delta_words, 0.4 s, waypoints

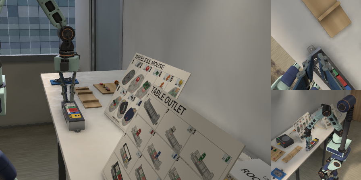R -282 438 1388, 1 100 0, 100 -1 -9, 15. Base. Camera 502, 1 27 96, 100 -3 0

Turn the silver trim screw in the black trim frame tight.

R near 1 ccw 52 B500501500
